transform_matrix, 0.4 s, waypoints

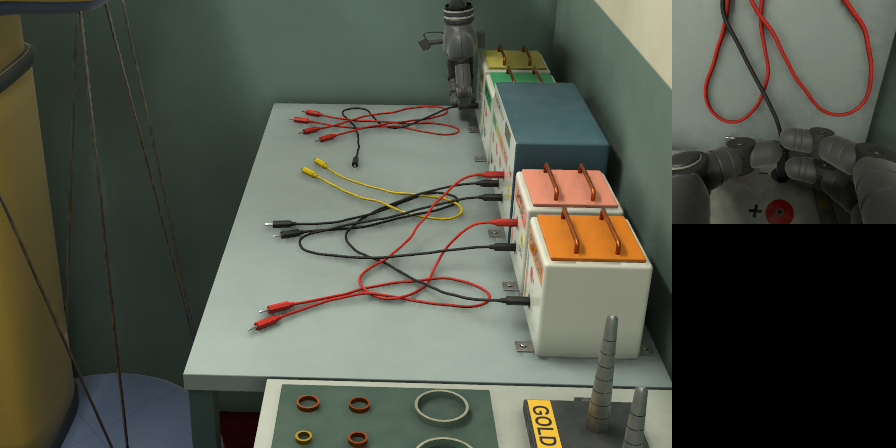R 781 257 34, 10 -1 -99, 1 100 -1, 0, tips 0 -14 160, 15 6 160, -15 12 161. Base. Camera 605 -1704 682, -4 90 -43, 100 5 0
matrix: -0.995 0.007 0.101 0.781 0.006 1.000 -0.008 0.257 -0.101 -0.008 -0.995 0.034; gripper: 0.000; thumb: 0.000 -0.014 0.160; index: 0.015 0.006 0.160; middle: -0.015 0.012 0.161
base: 0.000 0.000 0.000

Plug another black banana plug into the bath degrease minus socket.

matrix: -0.995 0.017 0.103 0.777 0.016 1.000 -0.010 0.254 -0.103 -0.009 -0.995 0.046; gripper: 0.023; thumb: 0.000 -0.022 0.158; index: 0.015 0.022 0.160; middle: -0.015 0.021 0.160
base: 0.000 0.001 0.000
